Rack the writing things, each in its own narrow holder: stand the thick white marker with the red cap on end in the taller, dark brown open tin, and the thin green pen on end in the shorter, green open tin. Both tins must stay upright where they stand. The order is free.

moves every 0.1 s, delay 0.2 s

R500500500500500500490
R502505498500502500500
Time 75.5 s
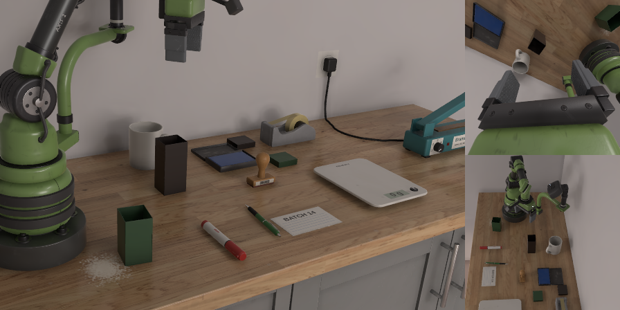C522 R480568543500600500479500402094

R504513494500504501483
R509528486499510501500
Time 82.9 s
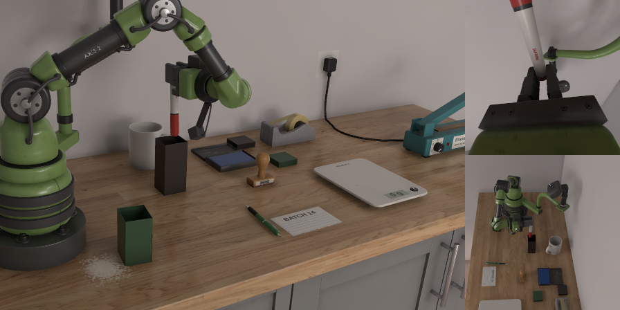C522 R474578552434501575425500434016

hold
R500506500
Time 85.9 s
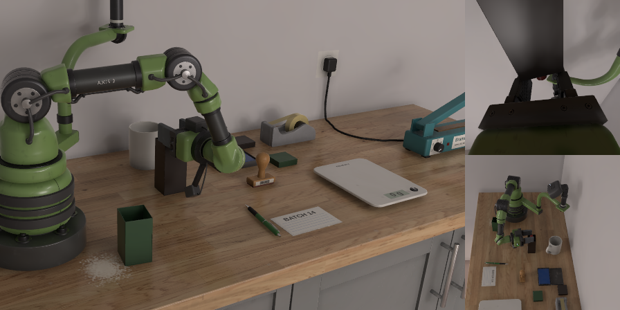C522 R474608552434500575425500434044

R535488472476502485500
R543505466470503482500
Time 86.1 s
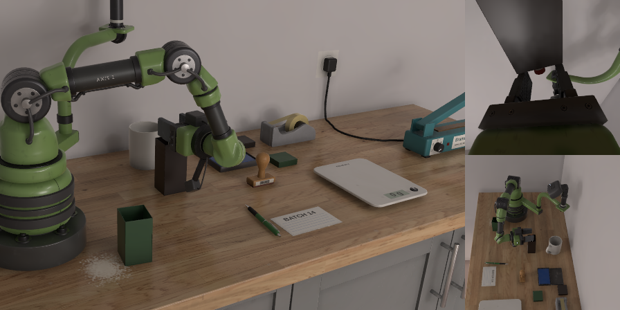C522 R475604551434504575425499434044

R547521463468504480500
R549530461467505480500
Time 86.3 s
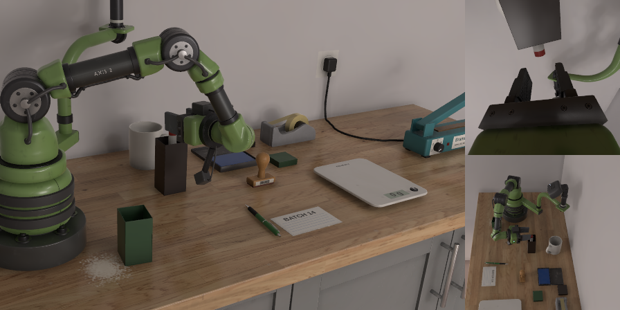C522 R481602547435519574424498435044

R550534460467505479500
R550536460466506479500
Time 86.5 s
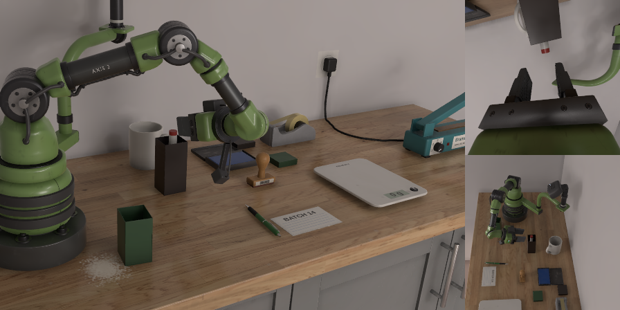C522 R488605542440539570423495437044

R550537459466506479500
R550537459467506479500
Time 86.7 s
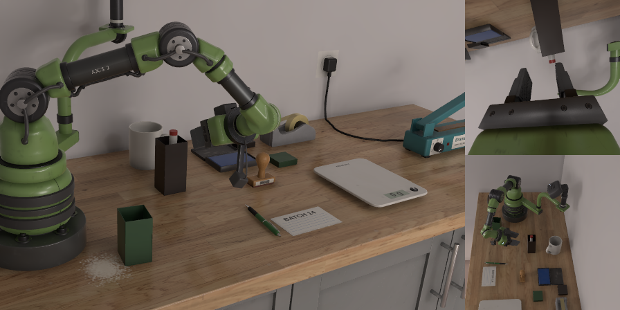C522 R497611536448557563421494440044

R550536458467506479500
R549536458467506478500
